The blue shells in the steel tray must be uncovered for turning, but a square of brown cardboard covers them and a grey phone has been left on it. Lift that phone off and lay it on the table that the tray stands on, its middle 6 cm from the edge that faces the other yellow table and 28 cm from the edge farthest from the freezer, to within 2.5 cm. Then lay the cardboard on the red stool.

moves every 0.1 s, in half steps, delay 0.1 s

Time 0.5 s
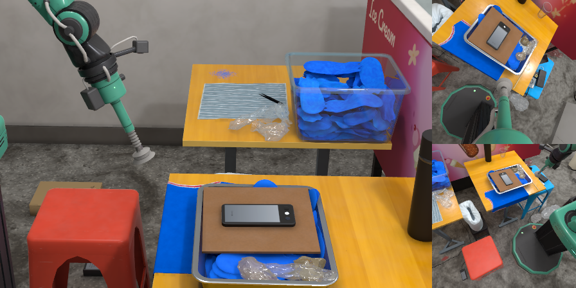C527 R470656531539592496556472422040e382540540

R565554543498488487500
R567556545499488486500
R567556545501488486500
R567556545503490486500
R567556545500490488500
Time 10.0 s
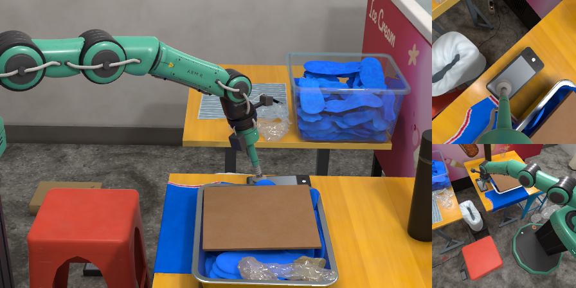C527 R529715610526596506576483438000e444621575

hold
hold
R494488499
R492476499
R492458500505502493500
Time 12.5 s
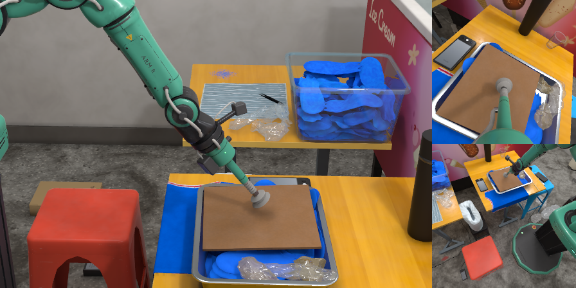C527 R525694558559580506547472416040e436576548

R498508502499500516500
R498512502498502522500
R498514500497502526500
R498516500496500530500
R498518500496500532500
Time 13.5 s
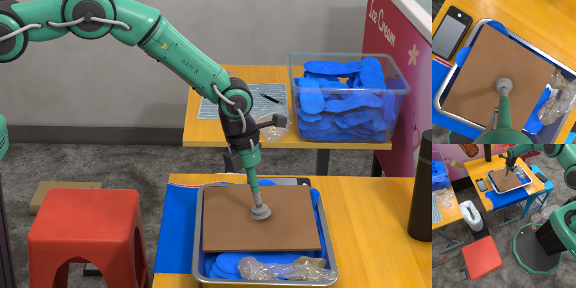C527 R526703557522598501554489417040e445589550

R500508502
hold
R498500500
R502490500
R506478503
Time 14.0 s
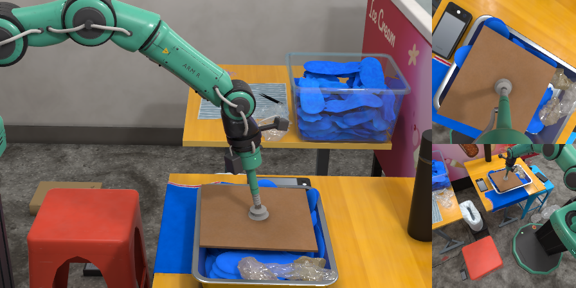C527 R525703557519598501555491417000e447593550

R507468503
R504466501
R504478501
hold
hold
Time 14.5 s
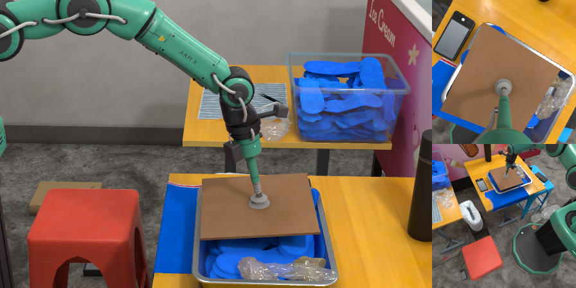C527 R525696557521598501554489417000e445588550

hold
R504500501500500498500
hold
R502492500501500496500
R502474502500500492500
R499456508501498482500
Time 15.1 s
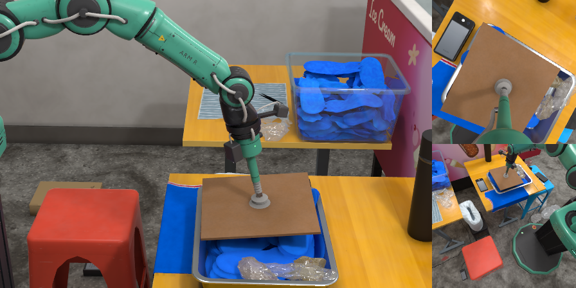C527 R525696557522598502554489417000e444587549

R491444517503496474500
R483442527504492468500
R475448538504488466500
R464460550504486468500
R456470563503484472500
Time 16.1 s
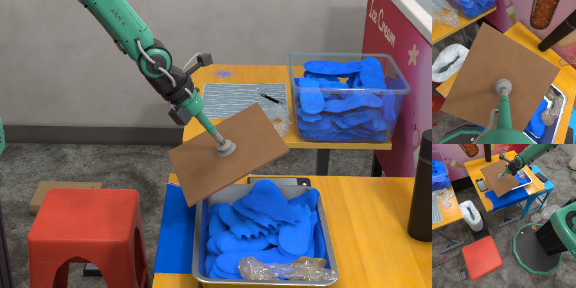C527 R506676581555582516566470431000e421560556

R432502589498474500500
R431502587498474500500
R431500587498474500500
R429502586498474500500
R427502586498472500500
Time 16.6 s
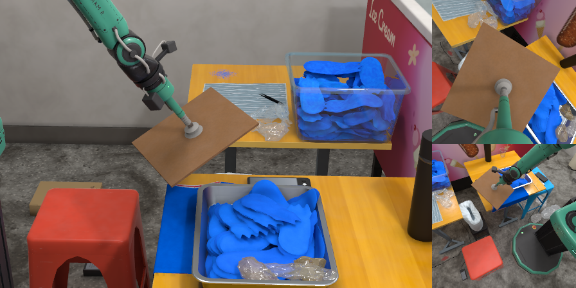C527 R488676603550583527580468449000e413557563

R425502584498472500500
R425500584498472500500
R424502579498472500500
R422502579498472500500
R422502579498472498500
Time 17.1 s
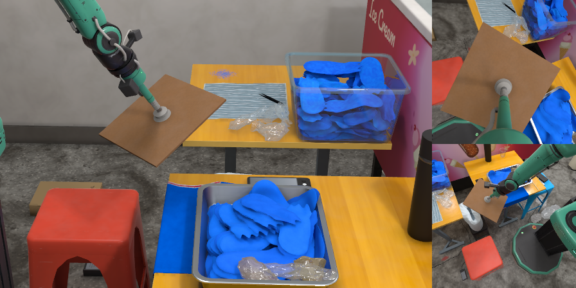C527 R468676624542583536590467472000e405555570

R420500579498472498500
R419502576500472498500
R417502574500472498500
R415506574500472498500
R416512570500472498500
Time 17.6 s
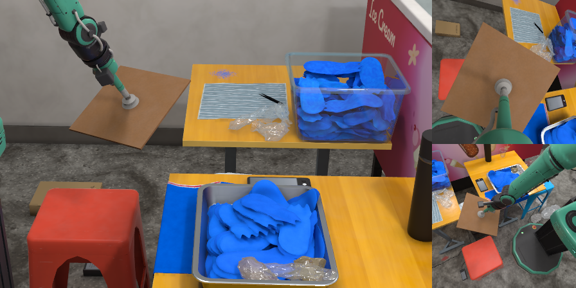C527 R447676643533583544594465497000e398555577

R416524568500472498500
R418534566500472498500
R423548561501474496500
R429562554503476496500
R439578545503480496500
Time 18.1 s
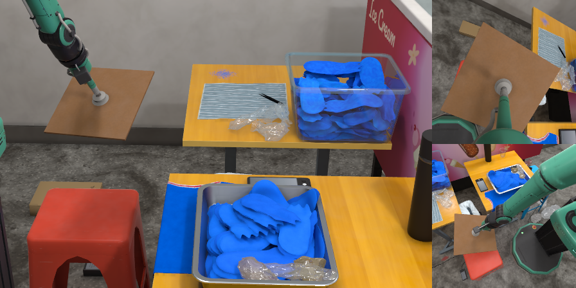C527 R425683660523583550590463521000e393561587

R450586539502482498500
R460596531500484498500
R467602524501486496500
R477606516503490496500
R486608512503492496500
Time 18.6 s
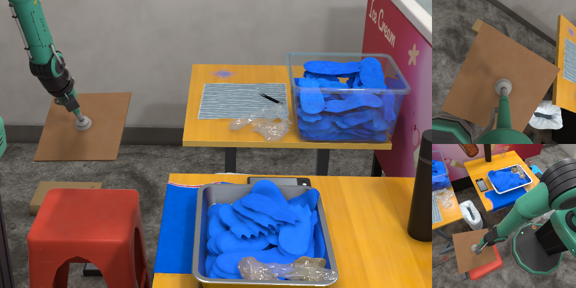C527 R412707670517583553585460536000e391579603

R492608509496494499500
R497608506487494502500
R499600504479496504500
R500594500472498507500
R502590500466498508500
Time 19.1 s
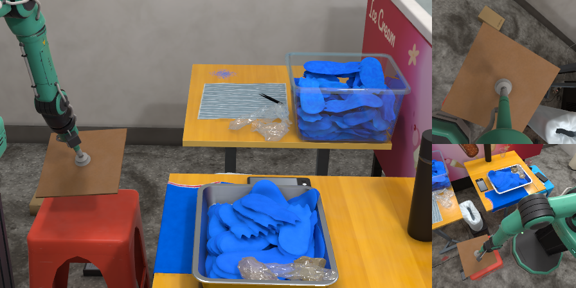C527 R409736672513588546583464544000e392603612

R502588500466498508500e507576526
R502586502468498508500
R500592500471498511500
R500584498480498510500
R500564498
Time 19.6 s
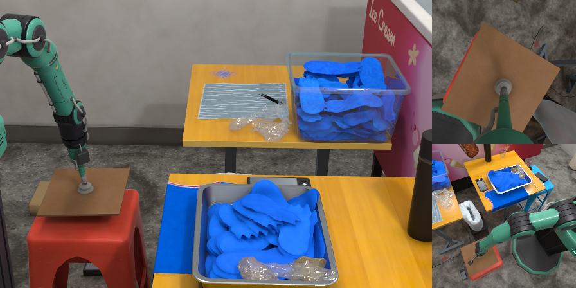C527 R409760672504598517584487553000e394628617

R502542500
hold
hold
hold
hold
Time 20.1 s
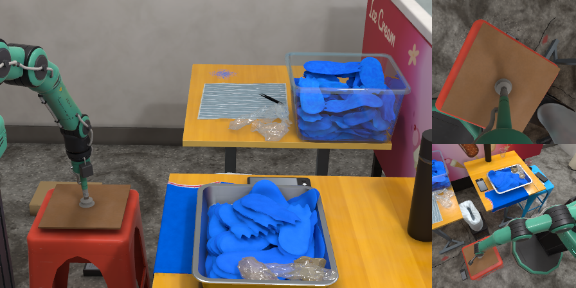C527 R409769672502599513584491554000e394641614

hold
hold
R503506505
hold
hold
hold
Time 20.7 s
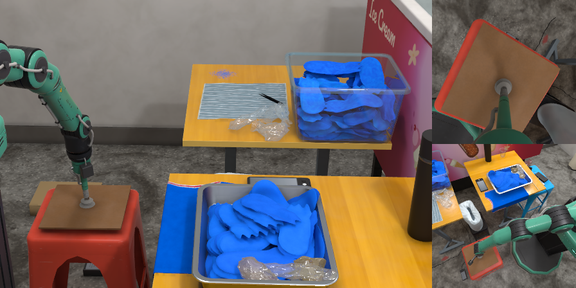C527 R410770672502599513584491554000e394642614

R502502502502500500500
hold
R502506502
R500510502
R500512502
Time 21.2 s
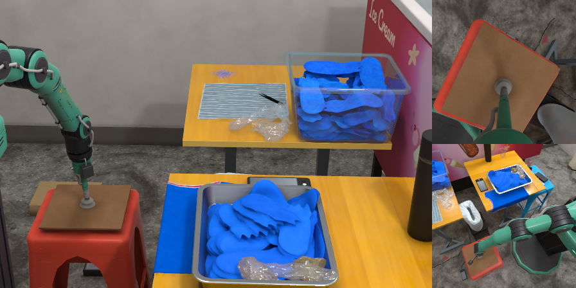C527 R410770672502599514584491554000e394642614

R502514502
R502514502
R502514500
R502512502
R502514502
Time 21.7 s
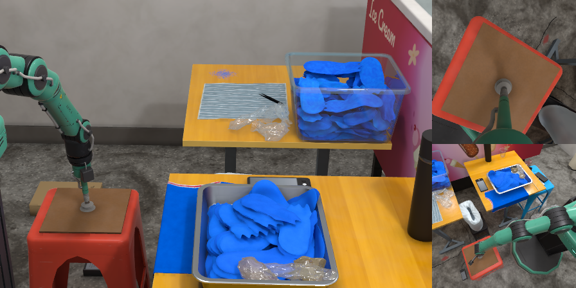C527 R410773672502599514584491554000e393646612

R500502502
hold
R502502502
hold
hold
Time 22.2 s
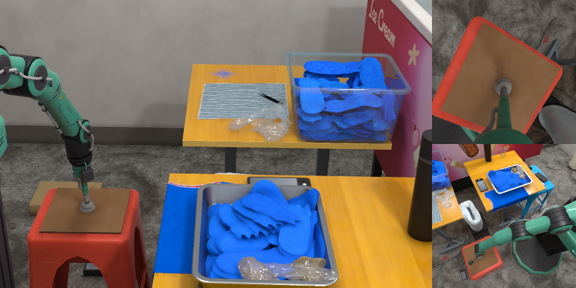C527 R410773672502599514584491554000e393646612

hold
R502502502500500500530
hold
hold
hold
hold
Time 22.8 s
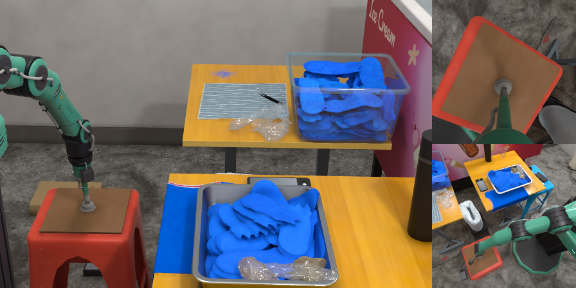C527 R410773672502599514584491554040e393646612

hold
R500496498
R499486496
R499472496502500498500
R499454496509502494500
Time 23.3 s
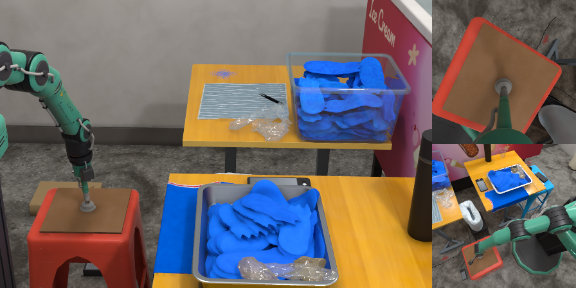C527 R410772672502599514584491554040e394644613

R500444492518502491500
R498440489526500491500
R496442487530500491500
R496442487530500491500
R496444487530500491500
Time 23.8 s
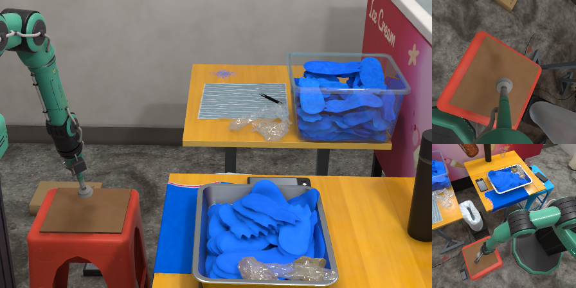C527 R409757669510593535583473549040e394621616

R496448487528500493500
R496452489523500494500
R500460492517500495500
R500472492509500498500
R499486496504500499500
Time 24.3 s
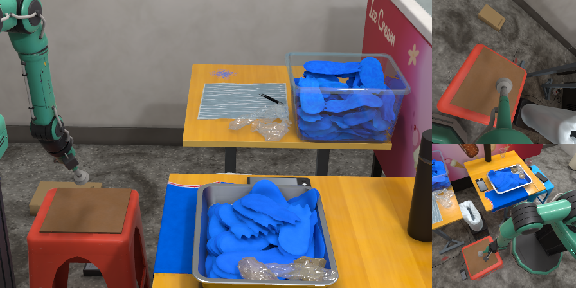C527 R408745667515584553581459543040e393610614

hold
R500500498
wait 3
R500498498
R501496496
hold
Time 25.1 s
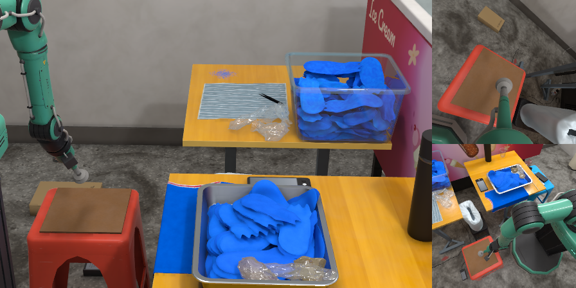C527 R408743666516583554580458542040e393609614

hold
hold
hold
hold
hold
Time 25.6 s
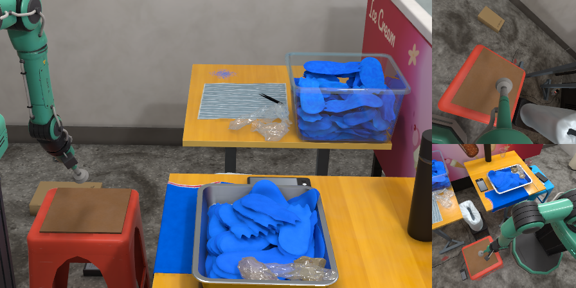C527 R408743666516583554580458542040e393608614

hold
hold
hold
hold
hold
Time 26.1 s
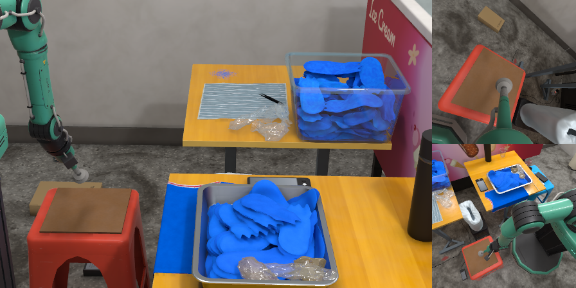C527 R408743666516583554580458542040e393608614

done
